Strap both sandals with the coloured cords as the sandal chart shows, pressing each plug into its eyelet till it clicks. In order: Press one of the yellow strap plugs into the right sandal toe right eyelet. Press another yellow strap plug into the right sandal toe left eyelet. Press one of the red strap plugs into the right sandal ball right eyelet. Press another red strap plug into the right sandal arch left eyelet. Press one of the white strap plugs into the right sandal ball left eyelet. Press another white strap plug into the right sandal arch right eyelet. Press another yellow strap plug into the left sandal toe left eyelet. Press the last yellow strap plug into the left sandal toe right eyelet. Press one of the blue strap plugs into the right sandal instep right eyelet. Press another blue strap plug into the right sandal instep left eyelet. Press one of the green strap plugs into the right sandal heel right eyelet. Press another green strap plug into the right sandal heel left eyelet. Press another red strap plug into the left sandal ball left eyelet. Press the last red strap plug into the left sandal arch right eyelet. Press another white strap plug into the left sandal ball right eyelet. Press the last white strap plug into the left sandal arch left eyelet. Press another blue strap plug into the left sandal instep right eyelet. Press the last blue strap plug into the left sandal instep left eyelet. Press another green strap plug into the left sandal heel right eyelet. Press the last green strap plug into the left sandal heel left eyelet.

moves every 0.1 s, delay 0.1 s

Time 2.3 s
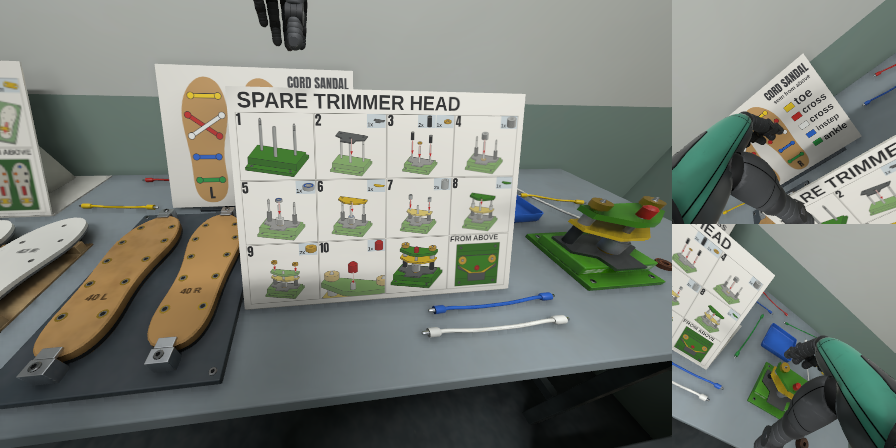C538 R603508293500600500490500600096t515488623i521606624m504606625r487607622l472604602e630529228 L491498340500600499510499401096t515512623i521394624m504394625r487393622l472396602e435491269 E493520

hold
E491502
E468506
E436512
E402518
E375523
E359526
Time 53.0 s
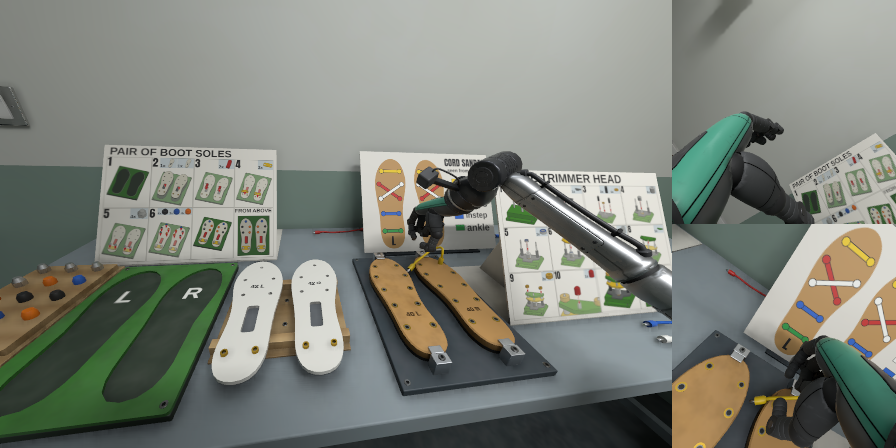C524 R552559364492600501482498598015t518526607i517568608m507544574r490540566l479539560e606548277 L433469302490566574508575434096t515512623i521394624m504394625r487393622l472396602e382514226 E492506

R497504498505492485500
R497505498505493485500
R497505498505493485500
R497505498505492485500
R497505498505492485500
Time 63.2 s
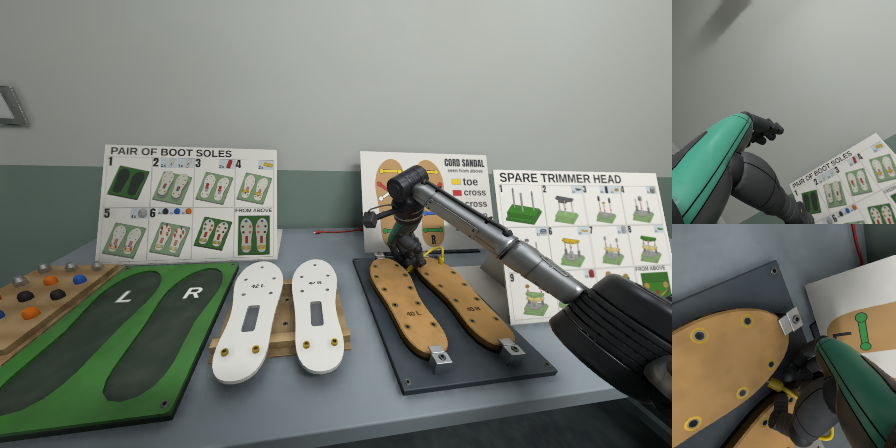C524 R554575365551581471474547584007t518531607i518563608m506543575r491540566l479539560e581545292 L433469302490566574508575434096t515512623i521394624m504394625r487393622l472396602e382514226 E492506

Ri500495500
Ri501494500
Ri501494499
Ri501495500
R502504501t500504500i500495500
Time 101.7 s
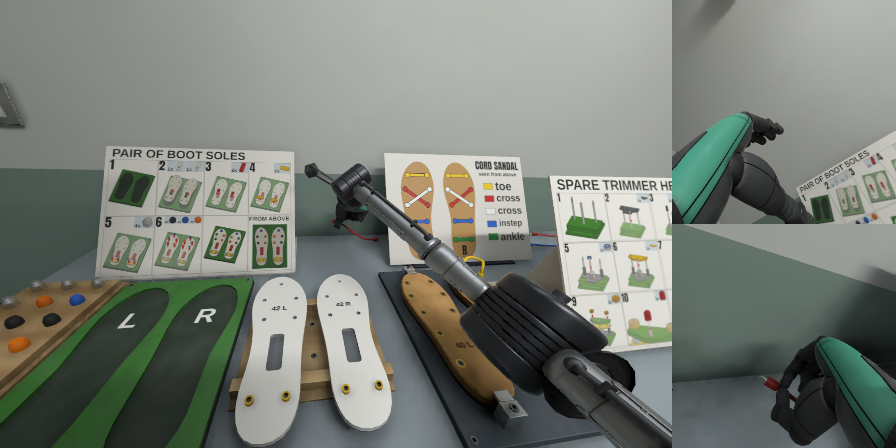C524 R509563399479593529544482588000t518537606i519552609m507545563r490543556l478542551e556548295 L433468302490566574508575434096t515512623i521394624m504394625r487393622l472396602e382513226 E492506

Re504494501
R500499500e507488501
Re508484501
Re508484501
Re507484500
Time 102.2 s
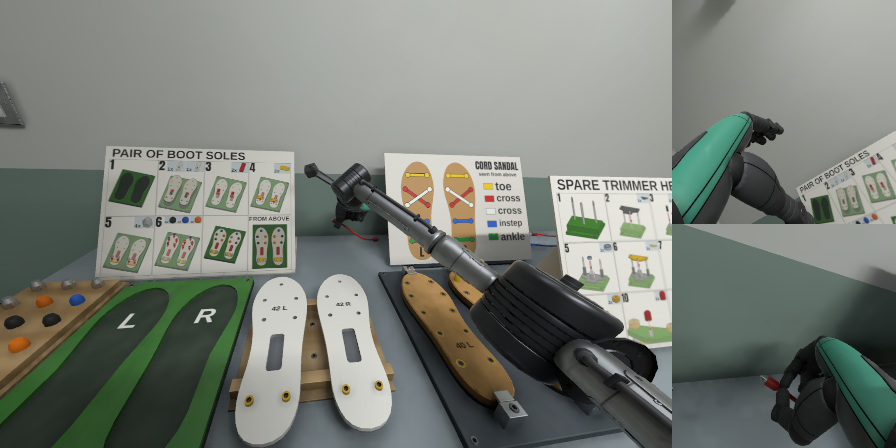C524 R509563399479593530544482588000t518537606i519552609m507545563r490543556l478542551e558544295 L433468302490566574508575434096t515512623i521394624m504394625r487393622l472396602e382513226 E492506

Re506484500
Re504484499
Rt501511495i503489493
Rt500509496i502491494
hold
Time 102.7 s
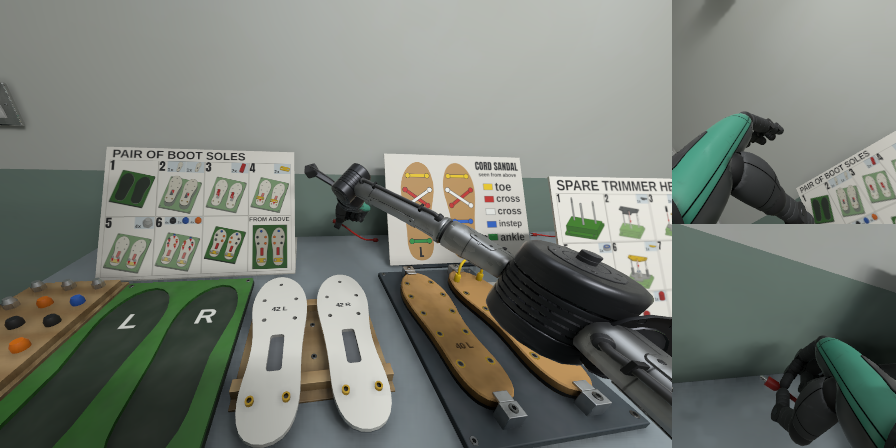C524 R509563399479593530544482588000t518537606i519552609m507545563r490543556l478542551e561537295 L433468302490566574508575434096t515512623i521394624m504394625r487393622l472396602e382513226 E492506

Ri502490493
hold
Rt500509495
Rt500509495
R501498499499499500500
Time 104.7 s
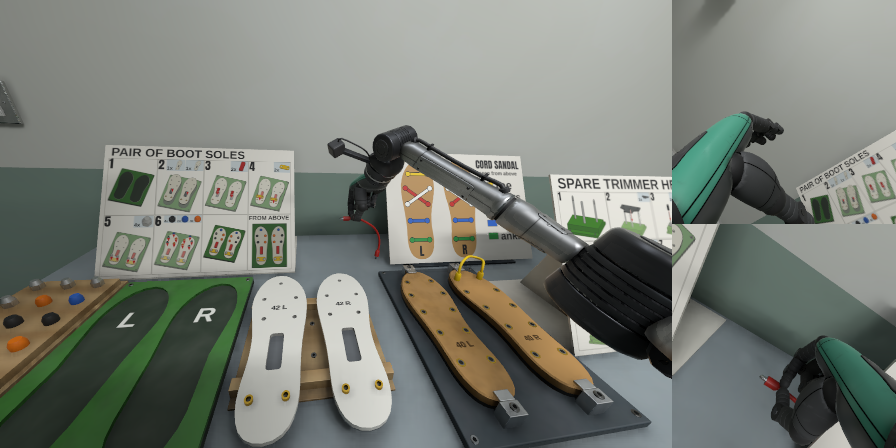C524 R512557380486599498487500599000t518537606i520552609m507545563r490543556l478542551e575534293 L433468302490566574508575434096t515512623i521394624m504394625r487393622l472396602e382513226 E492506

R471542496i501490493e490515502
R474540496t500508496i500491494
R479537496t499508496
R485532497t500509495
R489522499i502490493
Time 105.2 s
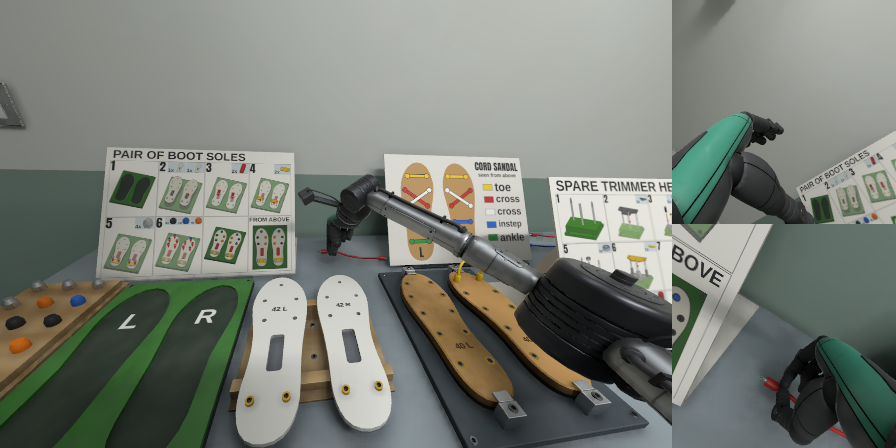C524 R501576378486599498487500599000t518537607i519552609m507545563r490543556l478542551e571542295 L433469302490566574508575434096t515512623i521394624m504394625r487393622l472396602e382513226 E492506

R494511499
R498503499
Rt500507496i501492494
Rt499504498i500495496m500500502r500499501l501499501
Rm500499503r500499503l501499502
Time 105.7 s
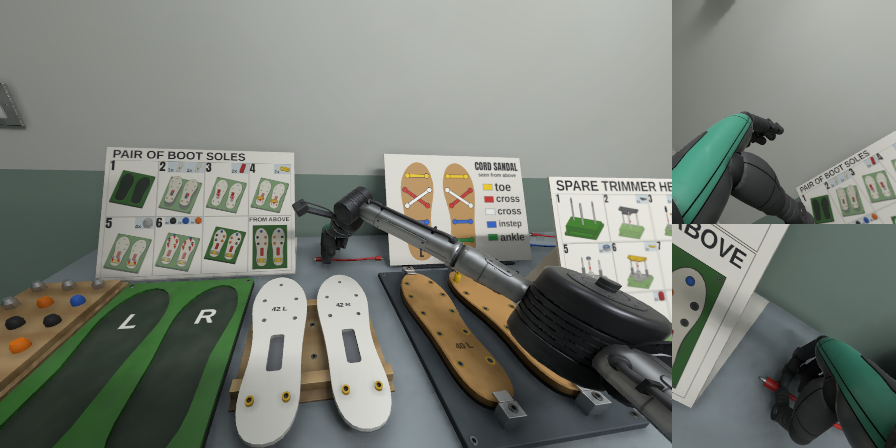C524 R499580378486599498487500599000t519537607i520552609m507545563r490543556l478542551e569545295 L433469302490566574508575434096t515512623i521394624m504394625r487393622l472396602e382513226 E492506

Rm500499504r500499502
Rt500501499i500499498m500500502r500500503l500500503
Rt500497500i500506498m500498504r500500504l500499503
Rt500494502i499509499m500500507r500499504l501498504
Rt500494500i499509500l500499505
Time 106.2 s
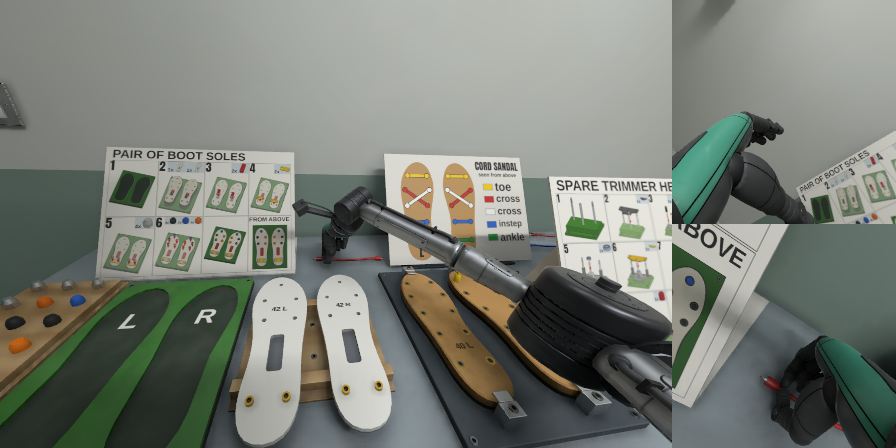C524 R499580378486599498487500599000t518535607i519557607m507543569r490542562l479540556e569544295 L433469302490566574508575434096t515512623i521394624m504394625r487393622l472396602e382513226 E492506

Rt499497500r500500502l500499504
Rm500500502r500500502l500500502
hold
Rt500496500i499504500r500500502
Rt500494500i499506500r500499502
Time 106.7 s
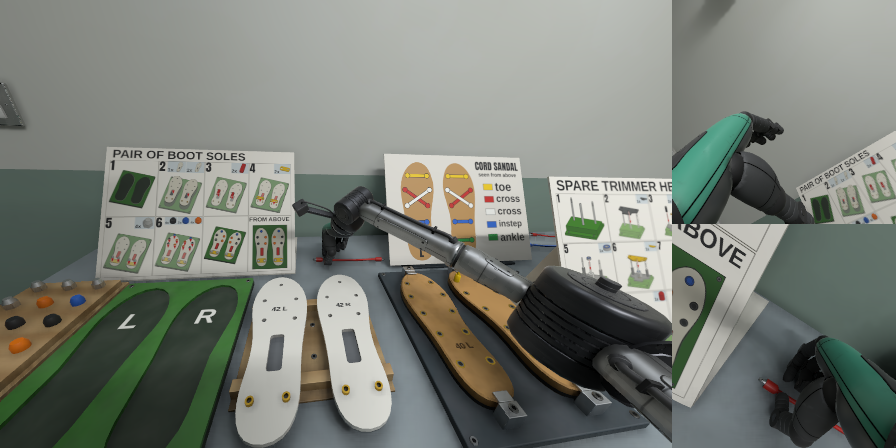C524 R499580378486599498487500599007t517531607i518563608m507543574r490541564l479539559e569544295 L433469302490566574508575434096t515512623i521394624m504394625r487393622l472396602e382513226 E492506

hold
hold
hold
hold
R500498500
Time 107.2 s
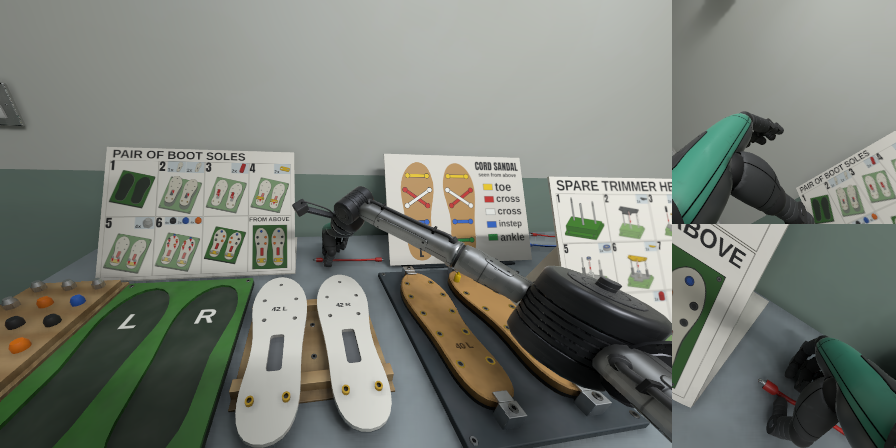C524 R499580378486599498487500599015t517526607i517568608m507543574r490540566l479539559e569544295 L433469302490566574508575434096t515512623i521394624m504394625r487393622l472396602e382513226 E492506

R500494500
R500487500
R500479499
R500470499
R500460500
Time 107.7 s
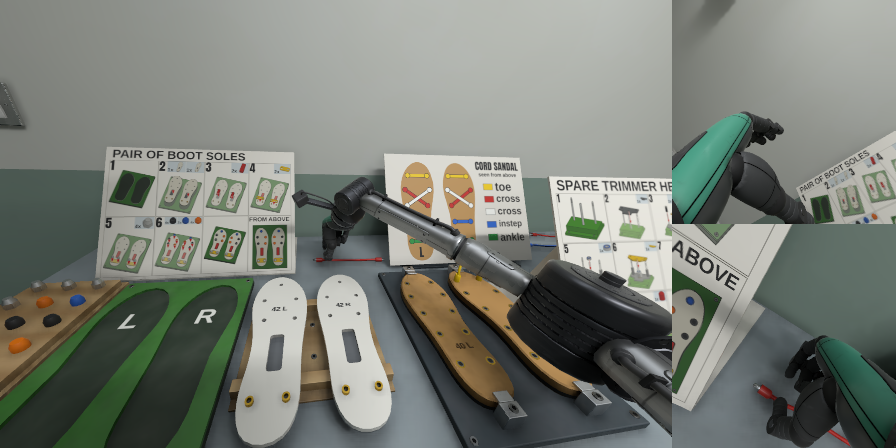C524 R499572378486599499488500599015t517526607i517568608m507543574r490540566l479539559e568541295 L433469302490566574508575434096t515512623i521394624m504394625r487393622l472396602e382513226 E492506

R503464500499500502500e498482500
R507492501499500505500e510497499
R510520501499500507500
R509531501499500507500
R506522501499500505500
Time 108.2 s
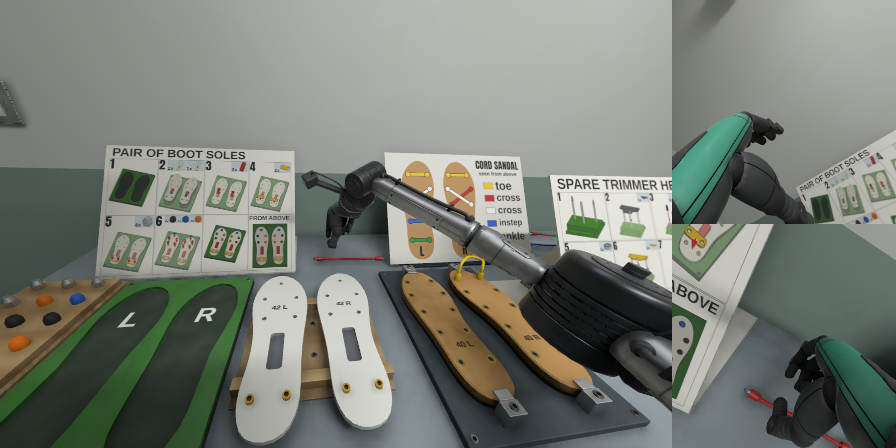C524 R501569378479598497488500599015t517526607i517568608m507543574r490540566l479539559e571539294 L433468302490566574508575434096t515512623i521394624m504394625r487393622l472396602e382513226 E492506

R503511500
hold
hold
hold
hold
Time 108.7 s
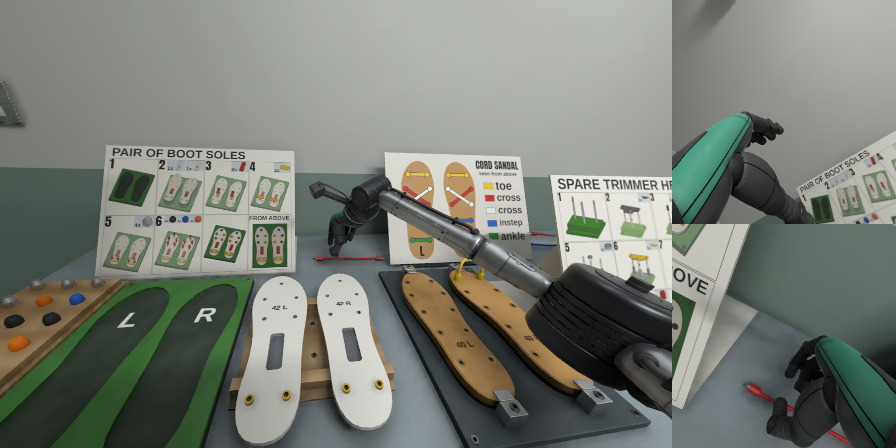C524 R502573378476597497487500599015t517526607i517568608m507543574r490540566l479539559e574543294 L433468302490566574508575434096t515512623i521394624m504394625r487393622l472396602e382513226 E492506

R496506497500502500500t500501500i500499500
R491511494501503500500t500503500
R489515493500503500500t500505498i501495498m500500499r500500499
R490513494500503500500t500501500i500498500m499500500r499500500
R494508496t500501499i500497499
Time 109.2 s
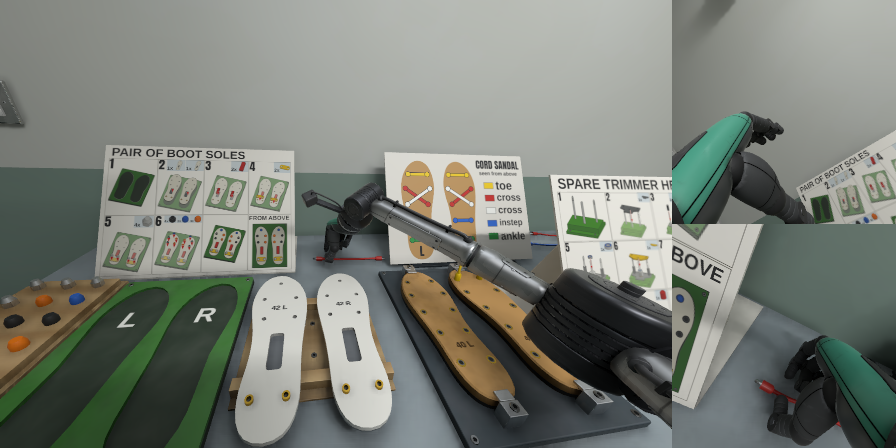C524 R499578377476597498491500600010t517530606i518565607m507543574r490540566l479539559e574545294 L433468302490566574508575434096t515512623i521394624m504394625r487393622l472396602e382513226 E492506

R498503498500501500500t501507497i501493497m500500498r500500498l500500498
R500500500t500502500i500498500m500500501r501500500l500500501
Rt500503499i500496499m500500499r500500499l501500500
Rt500497502i500502502m500500502r500500501l501500501
R500500500
R501502500r500500501
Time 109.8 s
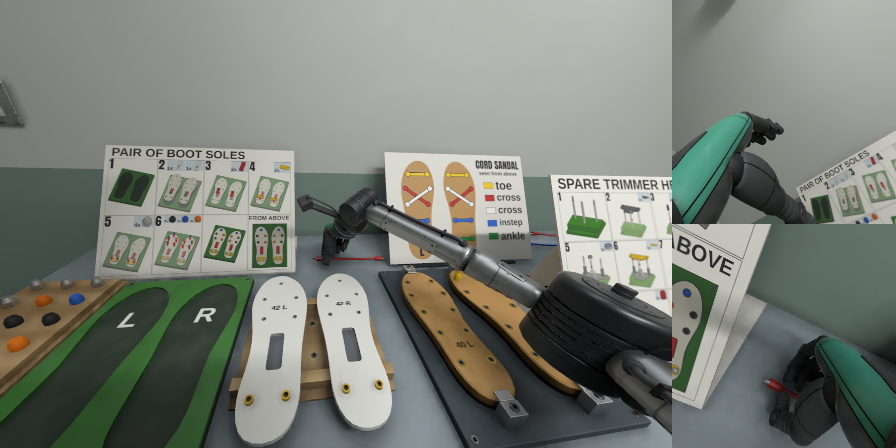C524 R498579376476597498493500600004t517533605i518561606m506543573r490540565l479539559e573546294 L433468302490566574508575434096t515512623i521394624m504394625r487393622l472396602e382513226 E492506

R501503499
R500503499
R500502500
R500502500
R500502500
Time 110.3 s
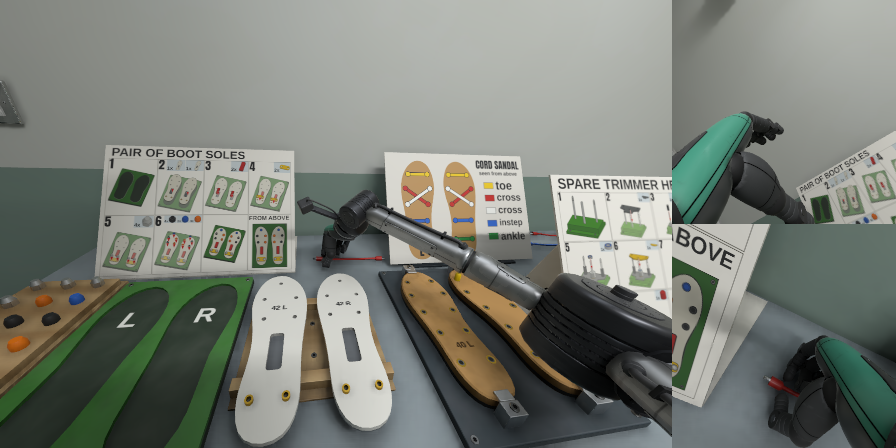C524 R498581376476597498493500600007t518531606i518563607m506543574r490540566l479539559e573546294 L433468302490566574508575434096t515512623i521394624m504394625r487393622l472396602e382513226 E492506

R500503500
R500503500
R500500500
Ri499500501
hold
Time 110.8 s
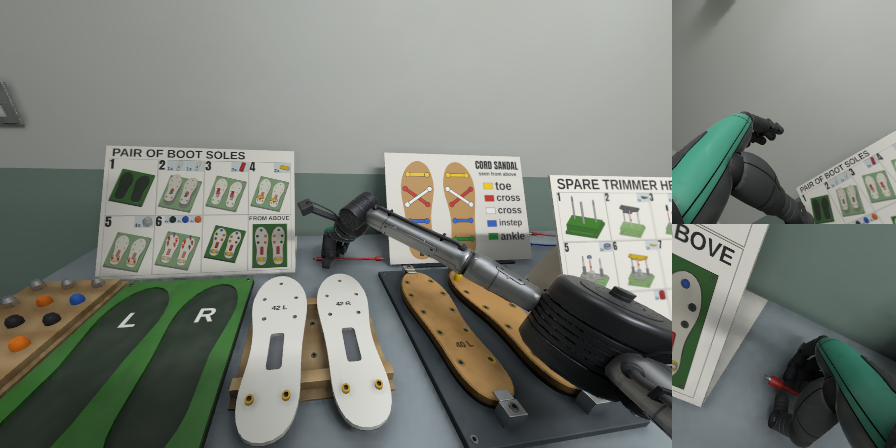C524 R498581376476597498493500600007t518531606i518563607m506543574r490540566l479539559e573547294 L433468302490566574508575434096t515512623i521394624m504394625r487393622l472396602e382513226 E492506

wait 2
Ri500501500
Rt500502500i500498500
Rt500505500i501495500
hold
Ri501495500
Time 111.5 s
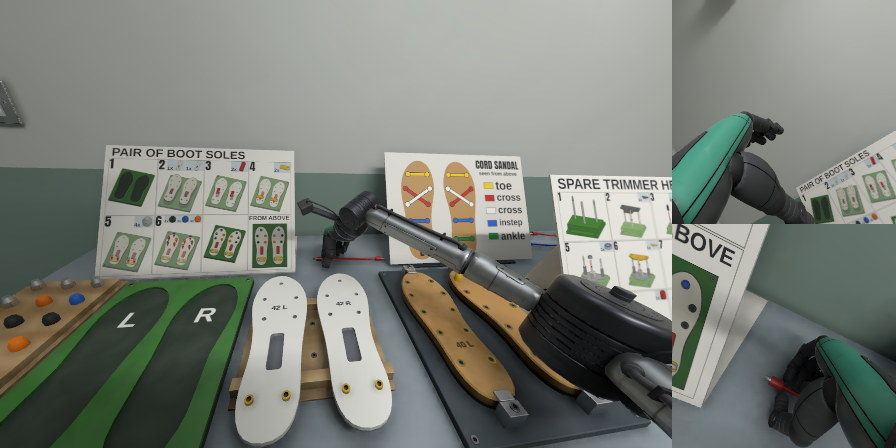C524 R498581376476597498493500600005t518532606i518561608m506543574r490540566l479539559e573547294 L433468302490566574508575434096t515512623i521394624m504394625r487393622l472396602e382513226 E492506

Ri500495500
Rt499501500i500495500
Rt499502500i500495500
Rt500501499i500498499
Rt501509495i502491494m500500498r500500498l500500498
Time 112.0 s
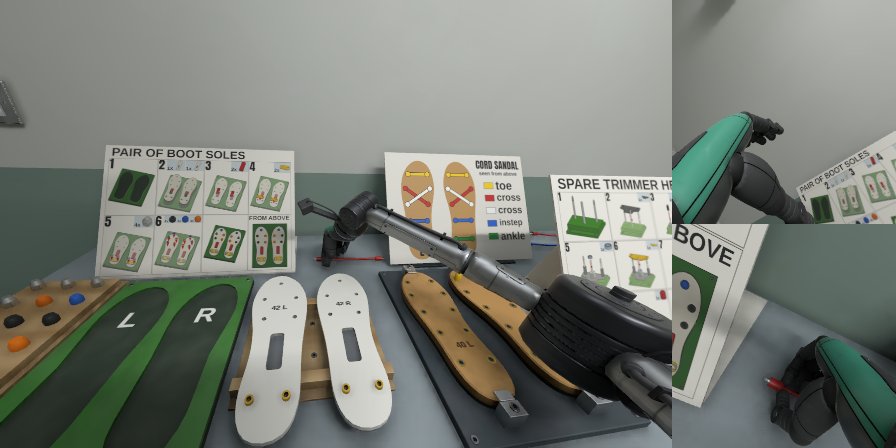C524 R498581376476597498493500600000t518536607i519554608m506543574r490540566l479539559e573547294 L433468302490566574508575434096t515512623i521394624m504394625r487393622l472396602e382513226 E492506

Rt502516491i503485490m500500497r500500497
Rt502514492i503486491m500500497l501500497
R500497499t501508496i502491496m500500497r500500497
R500494499t500507497i501493497m500500497r500500497l501501497
R500490497m500500497
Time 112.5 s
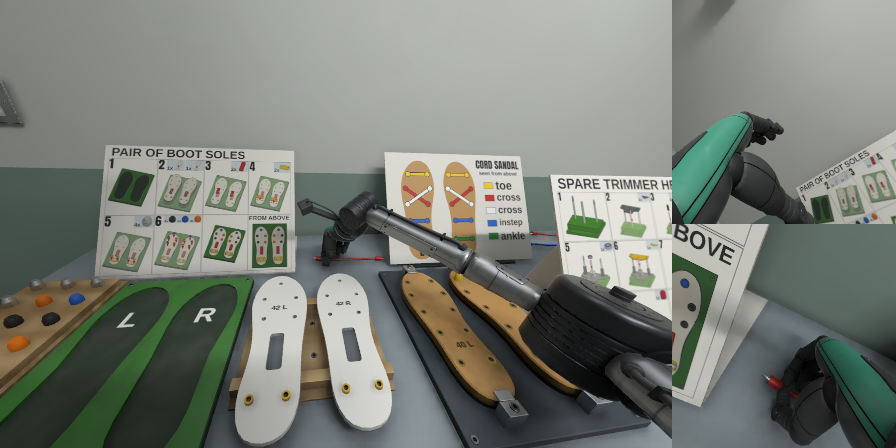C524 R498581376476597498493500600000t518537606i519552607m506543571r490540563l479539557e573547294 L433468302490566574508575434096t515512623i521394624m504394625r487393622l472396602e382513226 E492506

R500490495t501508496i502492496m500500497r500500497l500500498
R501493496t501509495m500500497l500500498
Rm500500497r500501497l500500498
Rm500500497l500501498
hold
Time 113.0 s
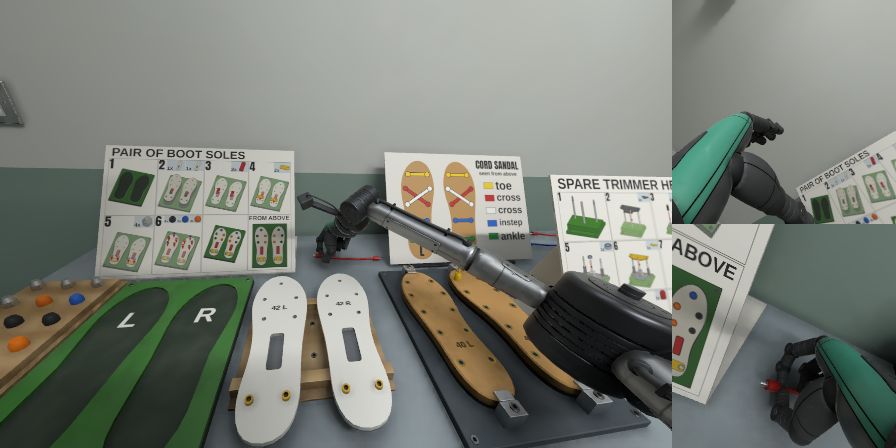C524 R498578375476597498493500600000t519537606i525552608m506543566r490540559l479540553e574546293 L433468302490566574508575434096t515512623i521394624m504394625r487393622l472396602e382513226 E492506

Rm500501498r499501499l500501499
hold
R499504502
R499509505m500501499r500501499l500501499
R500509504t500505497i495496496m500500501r500500501l500500501
Rt499497500i493507499m500500506r500499504l500500503
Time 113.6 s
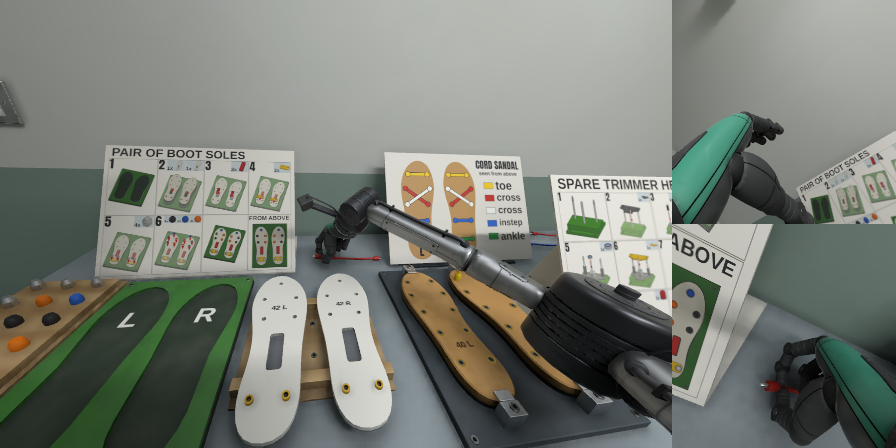C524 R498579376476597498493500600000t518537606i525552608m506544563r490542557l478541551e573546294 L433468302490566574508575434096t515512623i521394624m504394625r487393622l472396602e382513226 E492506

Rt499492499i493515500m500499509r500498509l501498507
Rt500490501i496515500m500501507l500499504
Rt500490502m500500506r500500505
Rt500495501l500500502
Ri500501500
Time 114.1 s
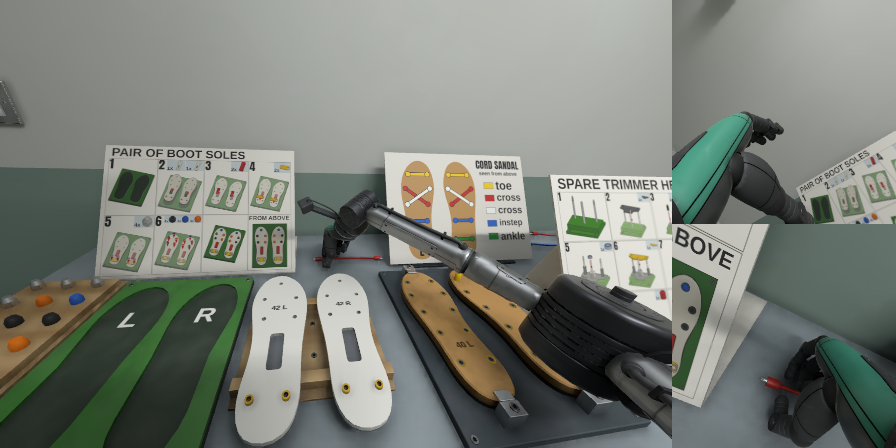C524 R498580376476597498493500600013t517528606i517568608m506544572r490540565l478540557e573547294 L433468302490566574508575434096t515512623i521394624m504394625r487393622l472396602e382513226 E492506

R500498500
R501490500
R502481500l501499501
R502475500
R501472500
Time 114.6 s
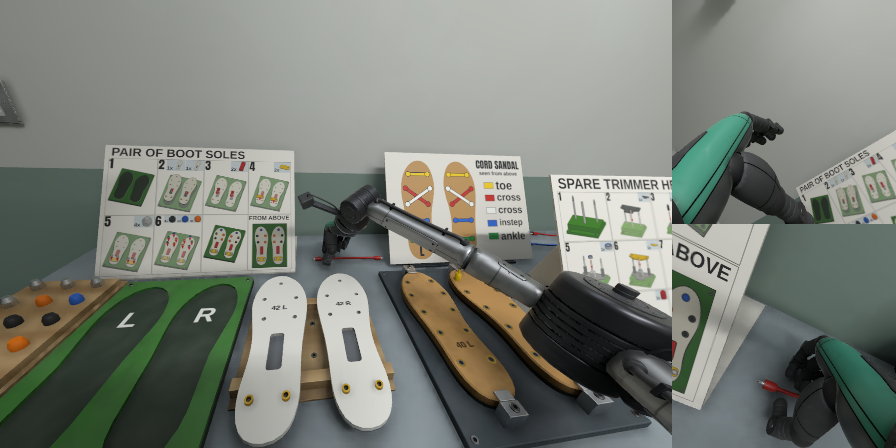C524 R498577376476597498493500600016t517526607i517569608m506544574r490540566l478540559e573545294 L433468302490566574508575434096t515512623i521394624m504394625r487393622l472396602e382513226 E492506

R501467499
R502465500
R505486500e503492499
R506515500e508505498
R506530500e510513498
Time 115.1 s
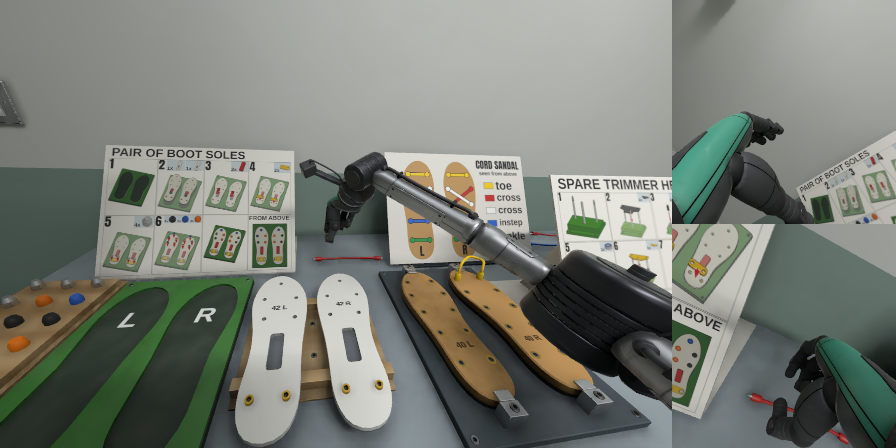C524 R500563376476597498493500600016t517526607i517569608m506544574r490540566l479539560e572539294 L433468302490566574508575434096t515512623i521394624m504394625r487393622l472396602e382513226 E492506

R505525501e508512498
R503514500e505506498
hold
R500499499
hold
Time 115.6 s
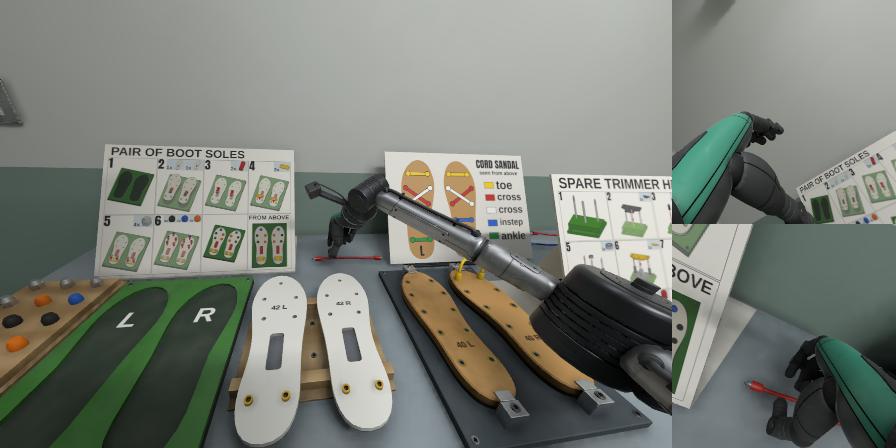C524 R502573376476597498493500600016t517526607i517569608m506544574r490540566l479539560e575543293 L433468302490566574508575434096t515512623i521394624m504394625r487393622l472396602e382513226 E492506

hold
hold
R496505499500499501500t500505500i500495500
R492511499501497501500
R490515499500496500500i501495500
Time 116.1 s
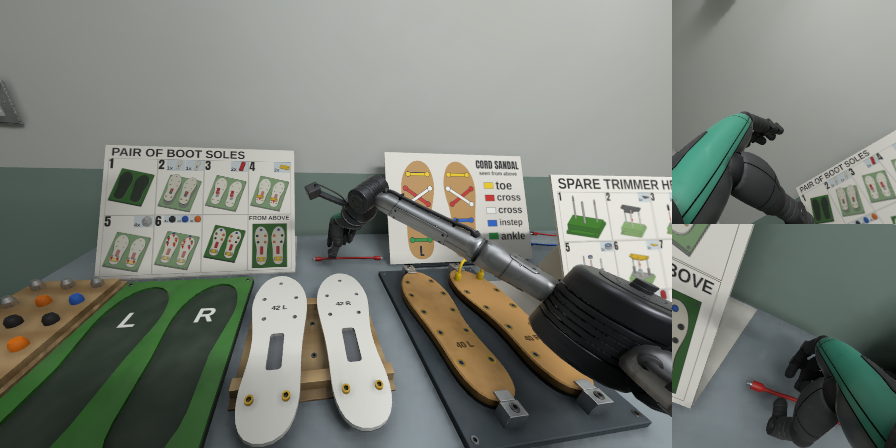C524 R500574376476597498492500600013t517528607i517566608m506544574r490540566l479539560e575545293 L433468302490566574508575434096t515512623i521394624m504394625r487393622l472396602e382513226 E492506

R490513499500497500500t500500499i500499499
R493508499t501503498i501495498m500500498r500500498l500500498
Rt500501500i500499500m499500500r500500501l500501500
Rt500501499i500497499r500500499
Rt500499501i500502501m500500501r500500501l500500501
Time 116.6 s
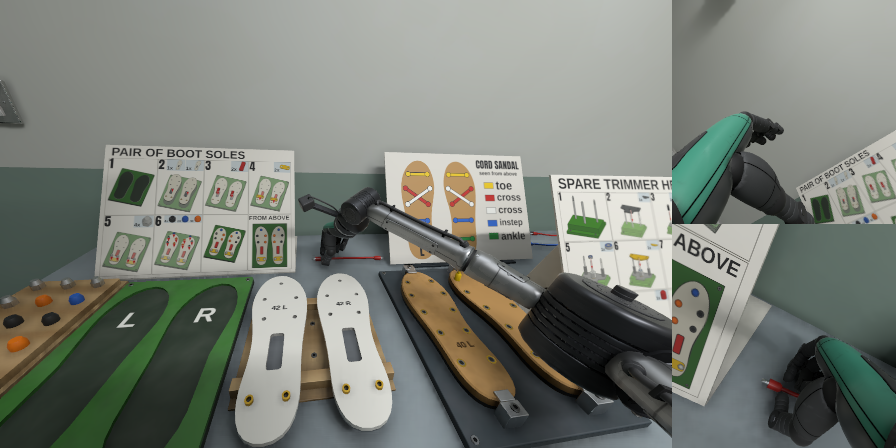C524 R497579376476597497488500599006t518532605i518561607m506544573r490540565l479539558e573546294 L433468302490566574508575434096t515512623i521394624m504394625r487393622l472396602e382513226 E492506

hold
R500501500
R500502500
R500503500
R500502500
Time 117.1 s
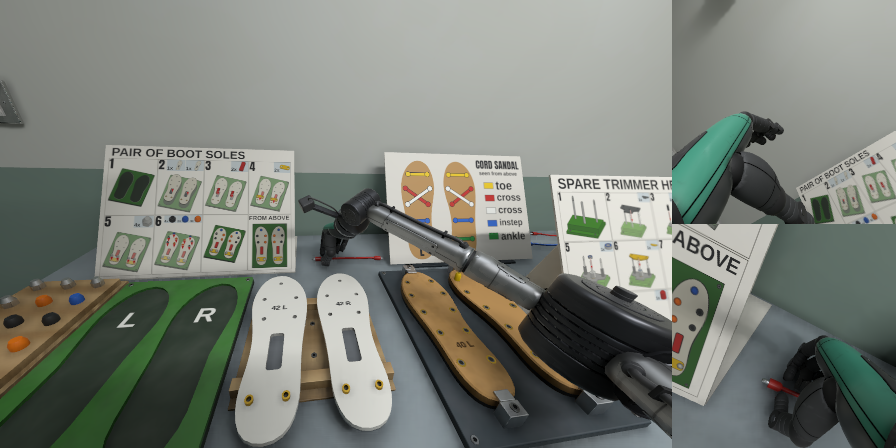C524 R497580376476597497488500599008t518531606i518563608m506544574r490540566l479539560e573547294 L433468302490566574508575434096t515512623i521394624m504394625r487393622l472396602e382513226 E492506

R500502500
R500502500
R500503499
R500502499
R501502500
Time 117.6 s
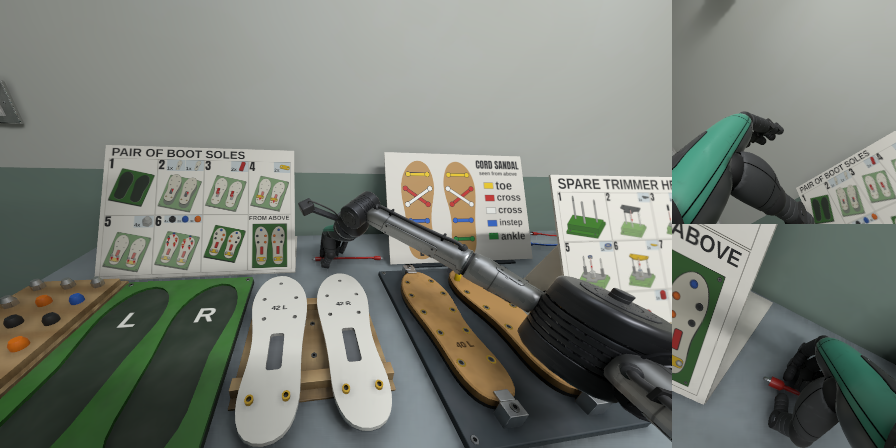C524 R497581376476597497488500599007t518531606i518563608m506544574r490540566l479539560e573547294 L433468302490566574508575434096t515512623i521394624m504394625r487393622l472396602e382513226 E492506

R501503500
R500500500i499500500
hold
hold
Rt499500501
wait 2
Rt499502500i500497500
Rt500505500i501495500
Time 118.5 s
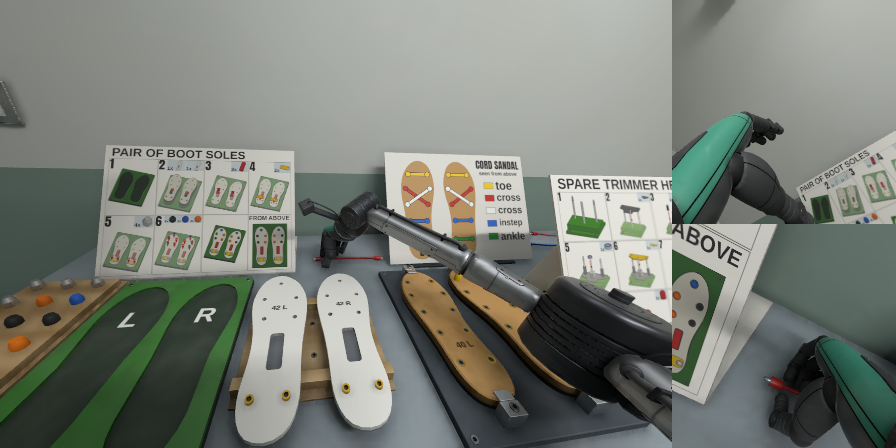C524 R497581376476597497488500599007t518531606i518563608m506544574r490540566l479539560e573547294 L433468302490566574508575434096t515512623i521394624m504394625r487393622l472396602e382513226 E492506

hold
Ri500495500
Ri500495500
Rt500501500i501495500
Rt500501500i501495500
